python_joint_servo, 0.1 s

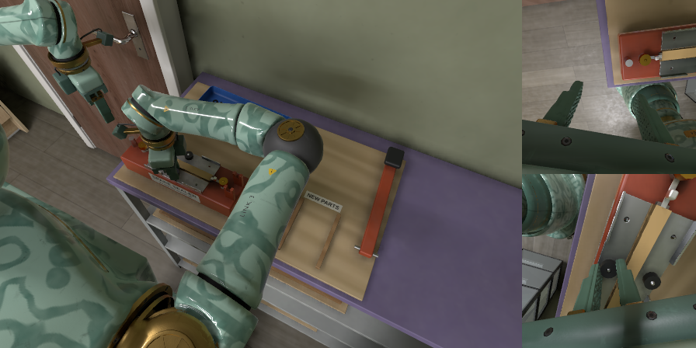R joints 102 5 -99 102 -117 97 -55, 380 42 94, 0 -1 -100, 85 53 -1, 20. L joints 106 56 -84 123 143 -121 -91, 400 233 199, -1 0 -100, -35 -94 0, 66. Torso joints 313. Base. Camera 101 -322 739, 48 23 -85, 44 -90 1
right.servo_j([1.783, 0.093, -1.735, 1.788, -2.047, 1.691, -0.959])
right.gripper.move(0.020)
left.servo_j([1.851, 0.981, -1.472, 2.144, 2.488, -2.118, -1.589])
left.gripper.move(0.066)
torso.move(0.313)
base.move(0.000, 0.000, 0.000)

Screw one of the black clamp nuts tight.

right.servo_j([1.736, 0.101, -1.694, 1.792, -2.112, 1.745, -0.482])
right.gripper.move(0.000)
